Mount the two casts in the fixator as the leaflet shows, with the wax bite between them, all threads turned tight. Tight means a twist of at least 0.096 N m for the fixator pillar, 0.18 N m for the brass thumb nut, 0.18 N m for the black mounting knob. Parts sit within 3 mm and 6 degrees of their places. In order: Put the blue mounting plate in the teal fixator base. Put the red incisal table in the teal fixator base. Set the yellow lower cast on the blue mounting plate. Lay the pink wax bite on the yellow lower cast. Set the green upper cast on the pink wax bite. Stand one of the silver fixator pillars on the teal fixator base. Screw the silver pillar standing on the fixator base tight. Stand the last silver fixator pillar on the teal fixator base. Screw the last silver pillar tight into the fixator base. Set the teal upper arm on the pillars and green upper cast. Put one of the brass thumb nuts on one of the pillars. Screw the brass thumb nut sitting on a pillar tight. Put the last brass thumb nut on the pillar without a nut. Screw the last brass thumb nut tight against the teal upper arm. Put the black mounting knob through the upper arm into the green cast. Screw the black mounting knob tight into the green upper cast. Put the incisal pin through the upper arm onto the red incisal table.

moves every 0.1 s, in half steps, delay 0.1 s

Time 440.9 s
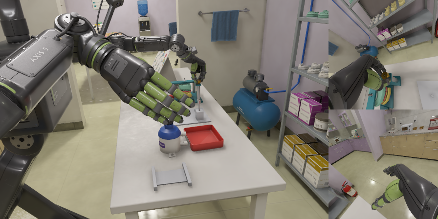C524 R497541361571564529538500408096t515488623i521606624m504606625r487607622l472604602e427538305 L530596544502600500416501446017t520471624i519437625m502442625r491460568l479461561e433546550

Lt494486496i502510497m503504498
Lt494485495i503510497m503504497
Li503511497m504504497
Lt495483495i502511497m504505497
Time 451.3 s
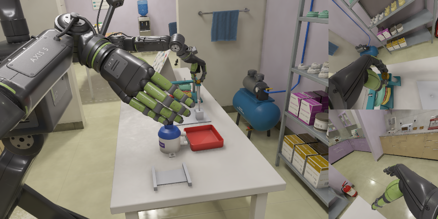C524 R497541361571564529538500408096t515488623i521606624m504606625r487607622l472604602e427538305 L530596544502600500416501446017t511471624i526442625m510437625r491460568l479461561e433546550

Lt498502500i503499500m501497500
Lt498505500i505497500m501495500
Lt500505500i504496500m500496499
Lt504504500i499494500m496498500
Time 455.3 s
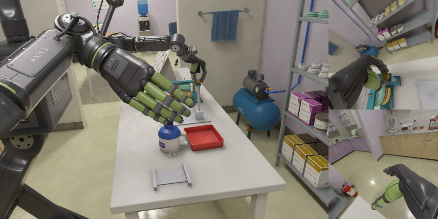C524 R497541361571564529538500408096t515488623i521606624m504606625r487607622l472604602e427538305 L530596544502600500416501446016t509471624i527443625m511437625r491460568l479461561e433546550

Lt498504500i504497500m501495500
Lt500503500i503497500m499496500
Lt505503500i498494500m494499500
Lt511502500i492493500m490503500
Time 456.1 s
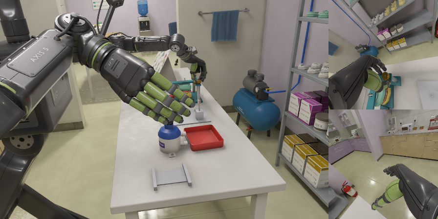C524 R497541362571564529538500408096t515488623i521606624m504606625r487607622l472604602e427538305 L530596545502600500416501446026t520476624i521433625m500437625r491460568l479461561e433546550

Lt497483496i499512498m504510497
Lt494486497i500510498m503505498
Lt493487497i501510498
Lt493486496i502510497m503504498
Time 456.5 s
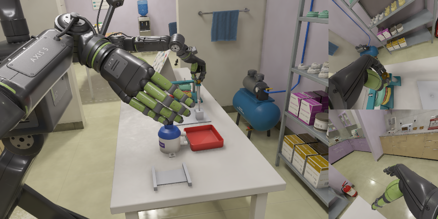C524 R497541362571564529538500408096t515488623i521606624m504606625r487607622l472604602e427538305 L530596544502600500416501446017t520472624i518437625m502442625r491460568l479461561e433546550

Lt494485495i503511497m504504497
Lt495484495i503511497m504505497
Lt496483495i502511497m504505497
Li501511497m503506497
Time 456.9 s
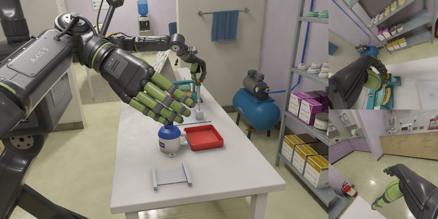C524 R497541361571564529538500408096t515488623i521606624m504606625r487607622l472604602e427538305 L530596544502600500416501446018t513472624i523440625m507438625r491460568l479461561e433546550

Lt499482496
Li499510497m500506497
Lt504487498i499506499
Lt501496499i502501500m500500499
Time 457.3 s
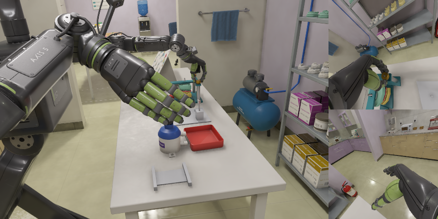C524 R497541361571564529538500408096t515488623i521606624m504606625r487607622l472604602e427538305 L530596544502600500416501446016t508471624i528444624m512437625r491460568l479461561e433546550

Lt499504500i504497500m501495500
Lt499505500i504496500
Lt501505500i501495500m498497500
Lt505503500i497495500m495500500
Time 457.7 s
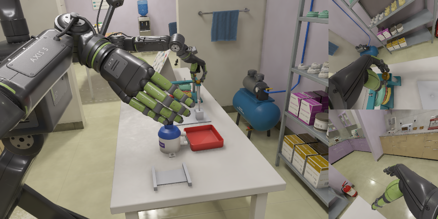C524 R497541361571564529538500408096t515488623i521606624m504606625r487607622l472604602e427538305 L530596545502600500416501446022t507474624i532441625m513432625r491460568l479461561e433546550

Lt507502500i495495500m493502500
Lt499500500i501500500m501500500
Lt500499500i499497500m501499500
Lt503500500i496494500m499497500r500500498l500500499
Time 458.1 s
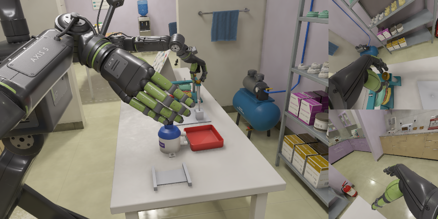C524 R497541362571564529538500408096t515488623i521606624m504606625r487607622l472604602e427538305 L530596545502600500416501446027t512477624i529436625m507433625r491460568l479461561e433546550

Lm497498500
Lt503494500i496505500m498505500
L499500498t501494500i498504500m500505500
L499502498i499504500m500505500
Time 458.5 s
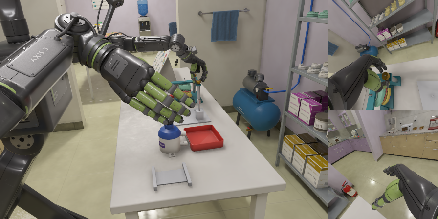C524 R497541362571564529538500408096t515488623i521606624m504606625r487607622l472604602e427538305 L530596545502600500416501446028t515475624i525432625m506431625r491460566l479461560e433546550

Lt500501500i500504500m500505500
Lm500505500
Li500504500m500499500
Lt500496499i499500500m500501499
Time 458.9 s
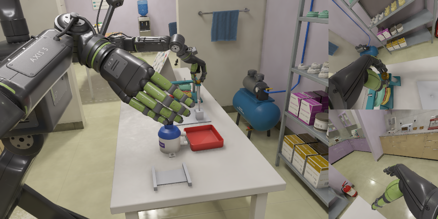C524 R497541361571564529538500408096t515488623i521606624m504606625r487607622l472604602e427538305 L530596544502600500416502446022t515474625i524438625m506437626r491460566l479461560e434547550

Lt501489498i499501499m500503498r499500498l500500498
Lt501486497i499503499m500506498r500500497
Lt501489498r500500497l501500497
Li499504499r500500497
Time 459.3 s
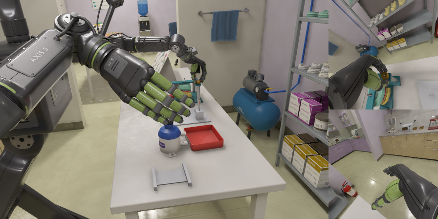C524 R496541361571564529538500408096t515488623i521606624m504606625r487607622l472604602e427538305 L530596544502600500416501446019t515472624i524438625m507437625r490460564l479461558e433547550

Lr500500497l501500498
Lr500500497l500500498
Lr500500497l500500498
hold
Lr500499497l500499498
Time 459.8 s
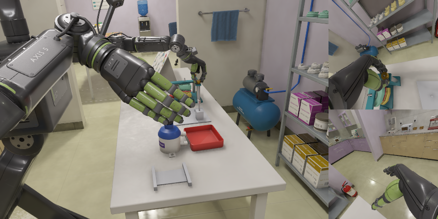C524 R497541361571564529538500408096t515488623i521606624m504606625r487607622l472604602e427538305 L530596544502600500416501446019t515472624i523438625m507437625r491460560l479460555e434547550

hold
hold
L497498503i500504499r499499499l500499498
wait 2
Lt501484496i498508498m500508498
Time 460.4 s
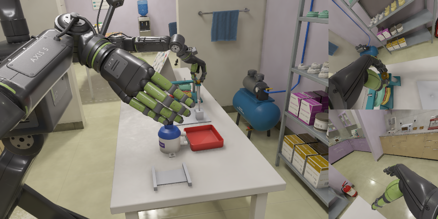C524 R497541361571564529538500408096t515488623i521606624m504606625r487607622l472604602e427538305 L530596544502600500416501446019t515472625i524439625m507438625r490459557l478459551e433547550

Lt500495499i500502499m499501499r500500501l500500501
Lt500505500i503496500m498496500r500501502l500501502
Lt501505500i502495500m497496500r500501503l501501503
Lt503503500i499495500m496498500r500501503
Lt505501500i496497500m495501500
Lt506499500i495498500m495503500r500500502l500500501
